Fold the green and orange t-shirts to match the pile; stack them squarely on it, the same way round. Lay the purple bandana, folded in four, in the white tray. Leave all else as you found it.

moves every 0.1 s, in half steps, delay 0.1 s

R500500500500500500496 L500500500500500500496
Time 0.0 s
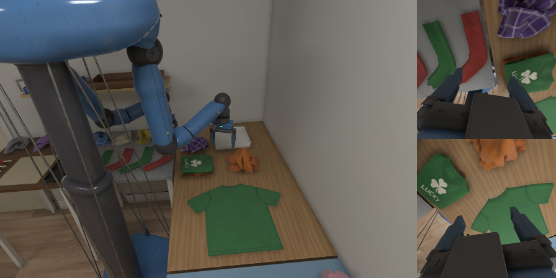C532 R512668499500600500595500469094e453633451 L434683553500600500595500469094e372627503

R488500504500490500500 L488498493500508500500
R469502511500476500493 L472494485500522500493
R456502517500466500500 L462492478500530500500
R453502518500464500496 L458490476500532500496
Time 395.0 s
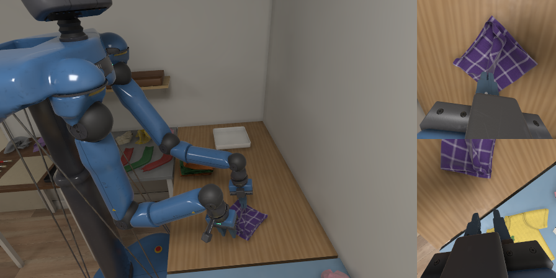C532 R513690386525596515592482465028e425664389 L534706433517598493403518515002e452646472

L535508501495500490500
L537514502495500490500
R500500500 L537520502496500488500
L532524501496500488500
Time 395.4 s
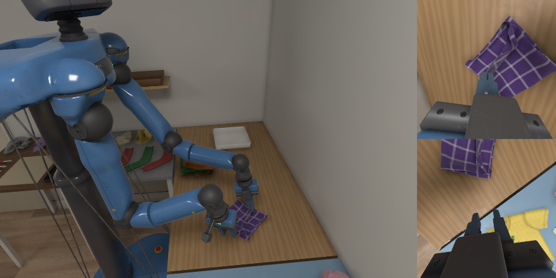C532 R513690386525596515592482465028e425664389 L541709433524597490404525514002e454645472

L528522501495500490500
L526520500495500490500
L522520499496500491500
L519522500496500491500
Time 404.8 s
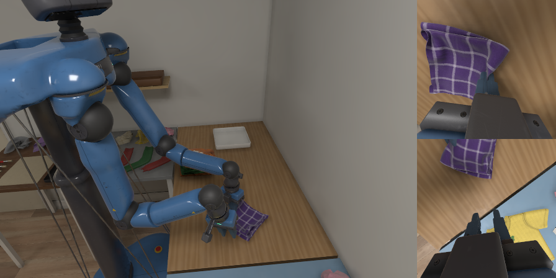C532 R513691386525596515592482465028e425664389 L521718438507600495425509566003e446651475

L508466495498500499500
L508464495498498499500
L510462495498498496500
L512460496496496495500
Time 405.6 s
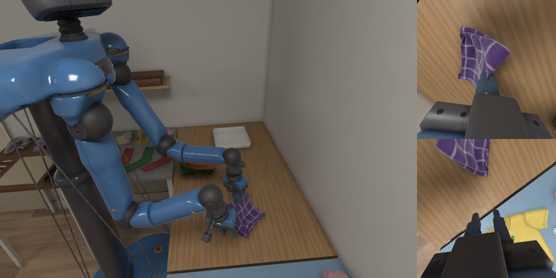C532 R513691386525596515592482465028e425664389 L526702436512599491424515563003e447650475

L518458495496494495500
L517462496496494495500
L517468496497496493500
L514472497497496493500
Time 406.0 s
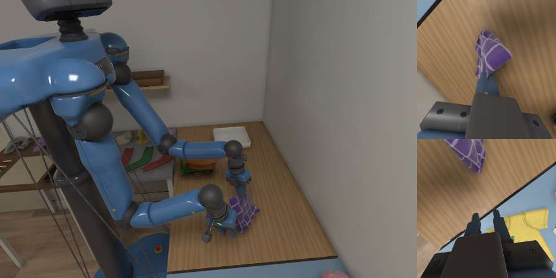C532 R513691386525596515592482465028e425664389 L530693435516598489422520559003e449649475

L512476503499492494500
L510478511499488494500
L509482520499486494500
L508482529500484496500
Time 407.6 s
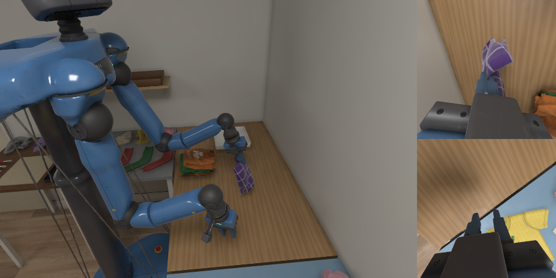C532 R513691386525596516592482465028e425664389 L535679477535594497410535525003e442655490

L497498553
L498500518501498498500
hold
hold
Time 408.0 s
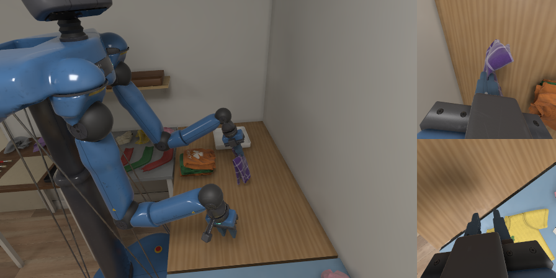C532 R513691386525596515592482465028e425664389 L535678489537593500409537519003e440657494

hold
hold
hold
hold
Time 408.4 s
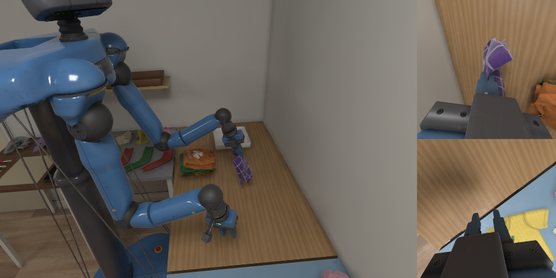C532 R513691386525596515592482465028e425664389 L535678489537593500409537519003e440657494

hold
hold
hold
hold
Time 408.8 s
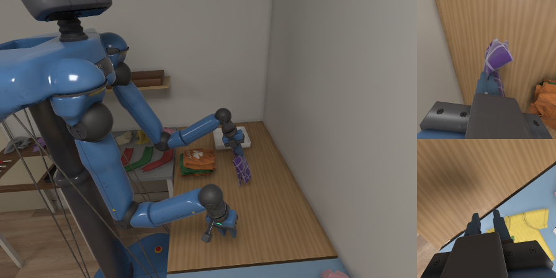C532 R513691386525596515592482465028e425664389 L535678489537593500409537519003e440657494

hold
hold
hold
hold
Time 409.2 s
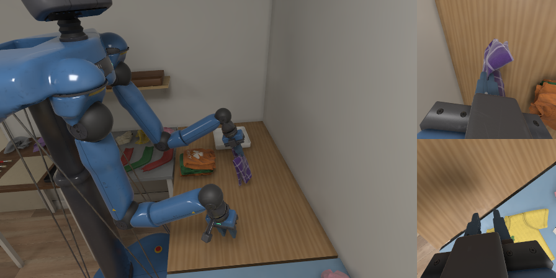C532 R513691386525596515592482465028e425664389 L535678489538593500409537519003e440657494

hold
hold
hold
hold
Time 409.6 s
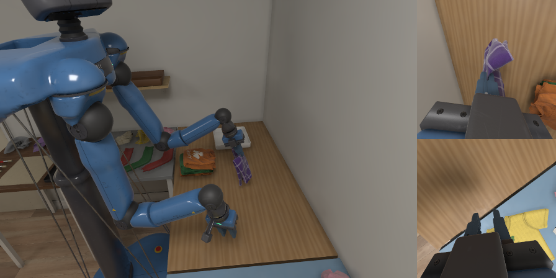C532 R513691386525596515592482465028e425664389 L535678489537593500409537519003e440657494

hold
hold
hold
hold
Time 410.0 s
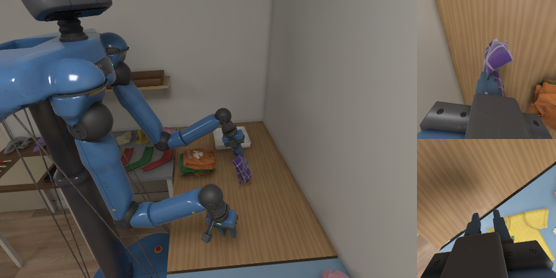C532 R513691386525596515592482465028e425664389 L535678489537593500409537519003e440657494

L504492535501496498500
L507484571500494496500
L507482583499494494500
L508484581502494494500
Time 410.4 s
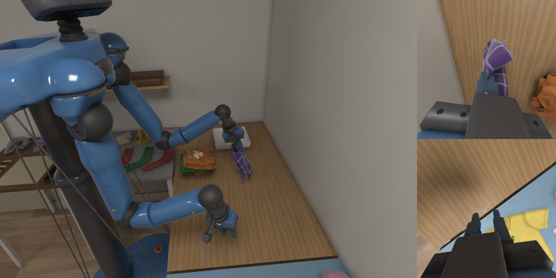C532 R513691386525596516592482465028e425664389 L536676501540592501409539516003e440656498

L509486579502494494500
L509486579502494494500
L507486578503494495500
L507488578502494497500
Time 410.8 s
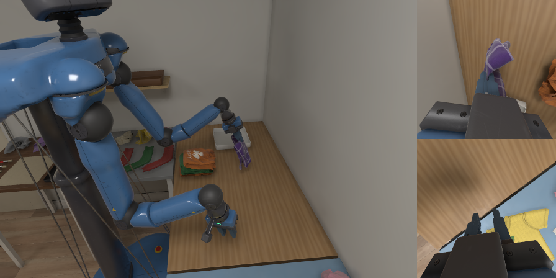C532 R513691386525596515592482465028e425664389 L538673519544590504411543513003e442655503

L509490576500492496500
L509490576502492494500
L509492576502494494500
L508494574502494494500
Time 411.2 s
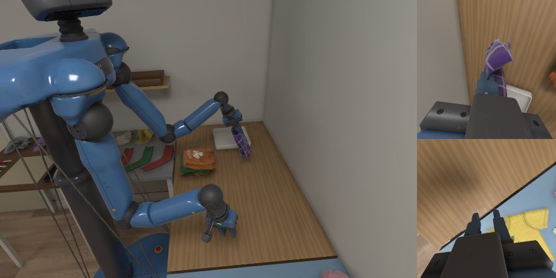C532 R513691386525596515592482465028e425664389 L539671534546588507411545509003e443654508

L508496574502494494500
L509496572502494494500
L509498572500494496500
L509498572499496494500
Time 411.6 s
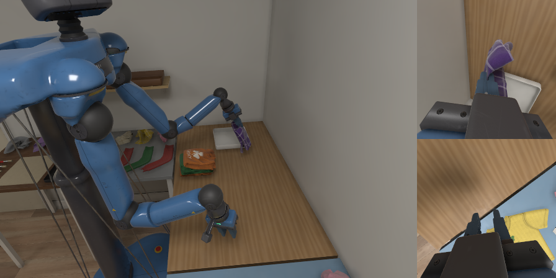C532 R513691386525596515592482465028e425664389 L541670550549586509413549506003e445652514

L509498572499496494500
L508500569500496493500
L508502569500496493500
L508502569499496494500
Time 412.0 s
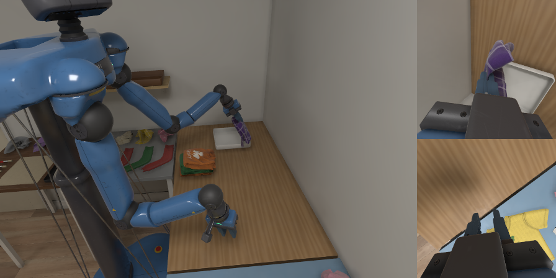C532 R513691386525596515592482465028e425664389 L543671568553584510416553503003e448648523

L508502566499496494500
L510504566499496494500
L510504566499496494500
L508504566500496493500
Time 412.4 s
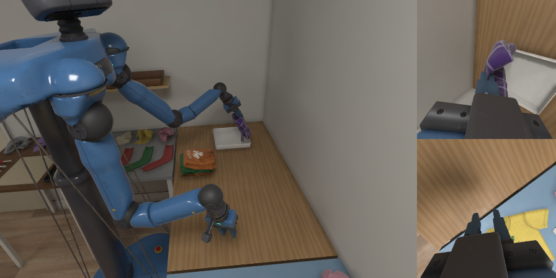C532 R513691386525596515592482465028e425664389 L545672581556582510417556500003e449644529

L509506565
L509508565499498494500
L509510565500496493500
L509510557500496493500
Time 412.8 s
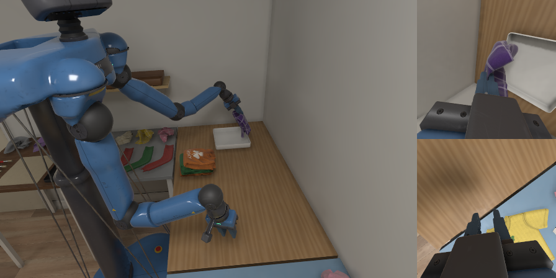C532 R513691386525596515592482465028e425664389 L548674598560579511420560498003e452636539

L504504535
hold
L500498500
hold
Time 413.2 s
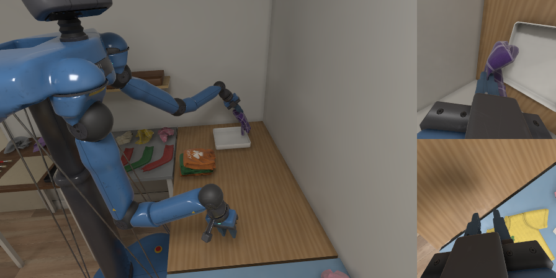C532 R513691386525596515592482465028e425664389 L548675603561578511421562497003e453634542

hold
hold
hold
hold
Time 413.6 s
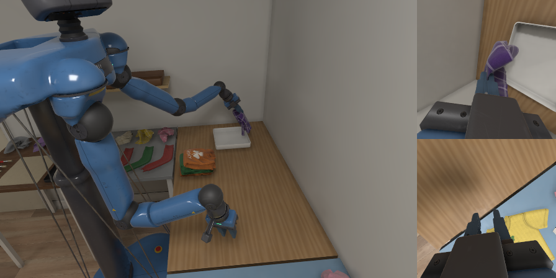C532 R513691386525596515592482465028e425664389 L548675603561578511421562497003e453634542

hold
hold
hold
hold
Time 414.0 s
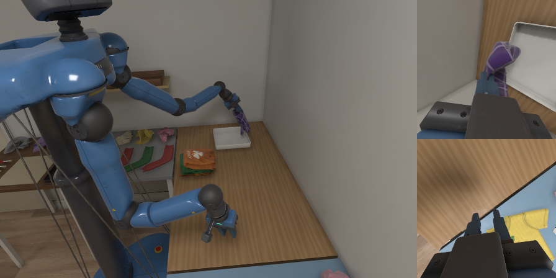C532 R513691386525596515592482465028e425664389 L548674602561578511421562497003e453634542

hold
hold
hold
hold
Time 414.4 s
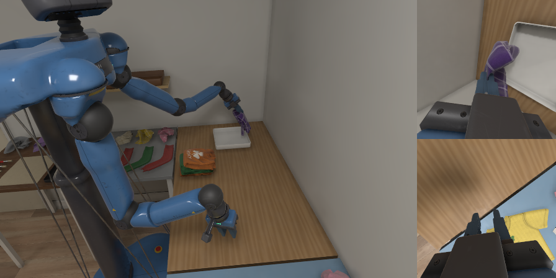C532 R513691386525596515592482465028e425664389 L548675602561578511421562497003e453634542

hold
hold
hold
hold
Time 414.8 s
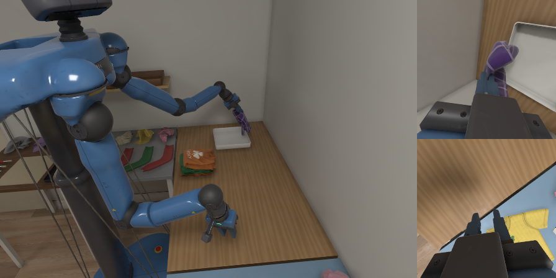C532 R513691386525596515592482465028e425664389 L548675602561578511421562497003e453634542

hold
hold
hold
hold
hold
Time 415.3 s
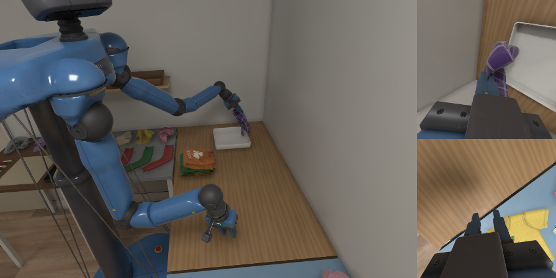C532 R513691386525596515592482465028e425664389 L548675602561578511421562497003e453634542

hold
hold
L498512499
L498524496499500502500
L496528495
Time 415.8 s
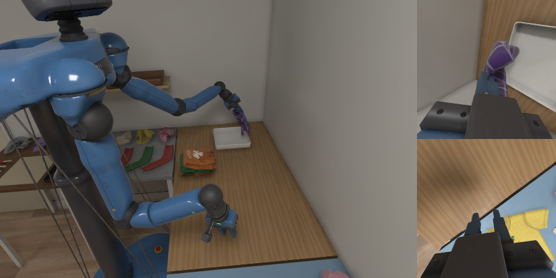C532 R513691386525596515592482465028e425664389 L548676602561579511421561497003e453634542

L496524495499500502500
L493524496
L492522497497500501500
L489522498499500502500
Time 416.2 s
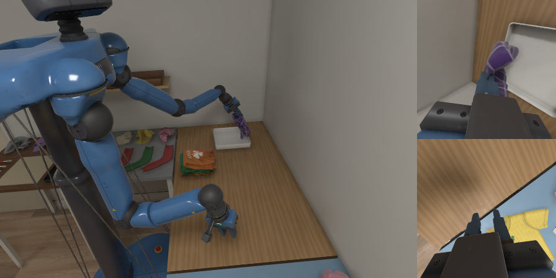C532 R513691386525596515592482465028e425664389 L547682601560579511420560497003e453635541

L487520499499500502500
L484520499498500503500
L479518499500500504500
L478518498
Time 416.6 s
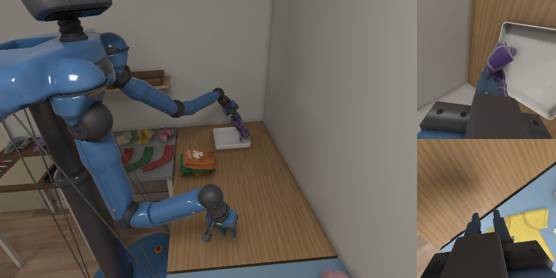C532 R513691386525596515592482465028e425664389 L544686601558581509419559496003e452636541

L477520499501500503500
L475524498500500504500
L473526497498500506500
L471530498497500505500
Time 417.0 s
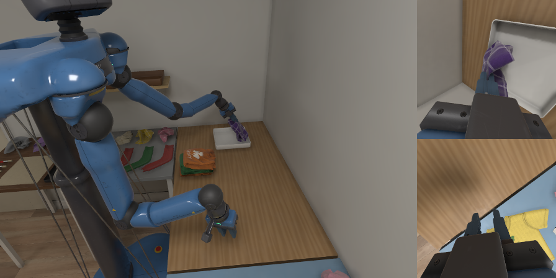C532 R513691386525596515592482465028e425664389 L539691601556582510418557496003e449639540

L469532500497500505500
L469534500498500506500
L471534498498500506500
L471534498498500506500
